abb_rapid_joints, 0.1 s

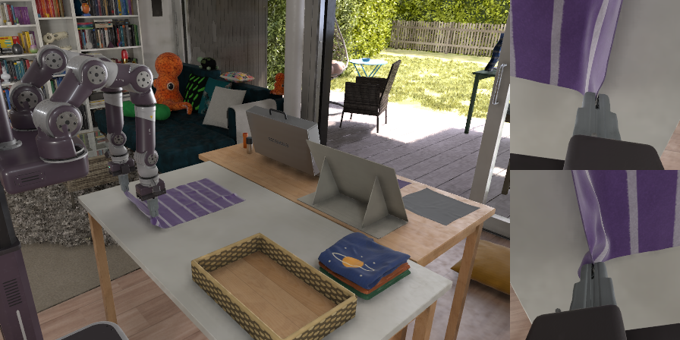R joints -10 43 47 95 -1 -8 -78, 342 -136 875, 4 1 -100, 100 0 4, 1. L joints -9 40 53 90 0 -4 -81, 347 144 875, 3 0 -100, -100 0 -3, 2. Torso joints 868. Base. Camera -221 -1433 1602, 58 72 -38, 78 -63 0
T_ROB_R: MoveAbsJ [-10.5,43.3,46.9,95.2,-1.4,-7.6,-78.0], vmax, fine, tool0;
T_ROB_R: g_MoveTo 1.0;
T_ROB_L: MoveAbsJ [-9.0,40.1,52.7,89.6,0.2,-3.9,-81.1], vmax, fine, tool0;
T_ROB_L: g_MoveTo 1.8;
Set_torso [867.9];
Set_base [0.0,0.0,0.0];

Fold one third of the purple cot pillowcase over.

T_ROB_R: MoveAbsJ [-10.0,42.5,44.5,94.3,-0.3,-2.5,-79.5], vmax, fine, tool0;
T_ROB_R: g_MoveTo 1.1;
T_ROB_L: MoveAbsJ [-8.6,39.8,50.0,88.4,0.8,1.6,-82.3], vmax, fine, tool0;
T_ROB_L: g_MoveTo 0.0;
Set_base [-0.2,-0.1,0.0];
